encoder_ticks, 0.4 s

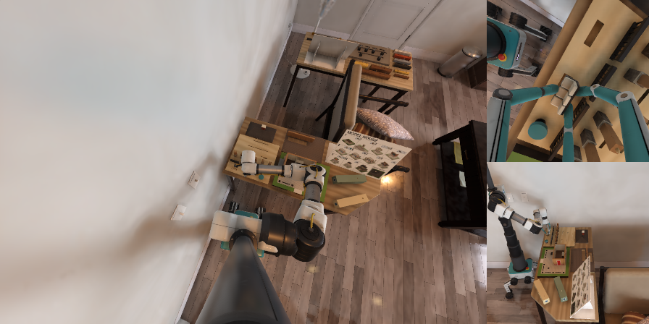R joints 58 20 -99 111 51 -84 104, 409 50 52, 5 0 -100, 99 -14 5, 26, tips 0 -23 199, 14 10 198, -15 10 198. Torso joints 510. Base. Camera 31 6 1213, 35 7 -93, 20 -98 0
2705,2277,920,3310,2627,1091,3230,26,0,-23,199,14,10,198,-15,10,198,510,0,0,2048

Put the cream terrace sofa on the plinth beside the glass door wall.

2708,2293,922,3325,2630,1089,3227,9,0,-9,196,8,1,196,-9,1,196,510,0,0,2048
